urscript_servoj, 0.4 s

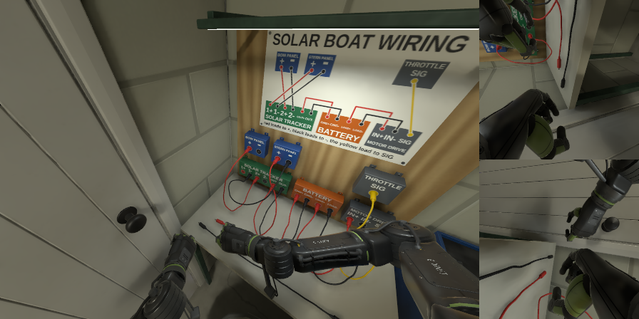R joints 53 36 -98 126 -5 -49 5, 385 13 84, 77 5 -63, -7 100 0, 14, tips 17 27 107, 17 67 108, 6 44 74, -10 40 66, -22 39 59. L joints -14 29 -38 134 -38 -72 -2, 347 208 58, 44 64 -63, -82 57 0, 11, tips 17 -29 107, 17 -65 108, 6 -43 74, -10 -40 66, -21 -39 60. Torso joints 464. Base. Head -2 39. Camera 107 -3 644, 78 -3 -63, -3 -100 0
servoj([0.9333, 0.6339, -1.7078, 2.1916, -0.0920, -0.8616, 0.0857]) # right
rq_move(218) # right
set_thumb([0.017, 0.027, 0.107]) # right
set_index([0.017, 0.067, 0.108]) # right
set_middle([0.006, 0.044, 0.074]) # right
set_ring([-0.010, 0.040, 0.066]) # right
set_little([-0.022, 0.039, 0.059]) # right
servoj([-0.2500, 0.5100, -0.6635, 2.3359, -0.6699, -1.2624, -0.0409]) # left
rq_move(227) # left
set_thumb([0.017, -0.029, 0.107]) # left
set_index([0.017, -0.065, 0.108]) # left
set_middle([0.006, -0.043, 0.074]) # left
set_ring([-0.010, -0.040, 0.066]) # left
set_little([-0.021, -0.039, 0.060]) # left
set_torso([0.464])
set_base([0.000, 0.000, 0.0000])
set_head([-0.0336, 0.6818])

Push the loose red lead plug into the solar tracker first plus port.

servoj([1.1498, 0.5813, -1.8338, 1.9317, 0.1432, -0.3923, -0.0668]) # right
rq_move(217) # right
set_thumb([0.017, 0.026, 0.107]) # right
set_little([-0.021, 0.039, 0.059]) # right
rq_move(226) # left
set_middle([0.006, -0.043, 0.075]) # left
set_ring([-0.010, -0.040, 0.067]) # left
set_base([0.000, 0.000, 0.0002])
set_head([-0.0325, 0.6807])
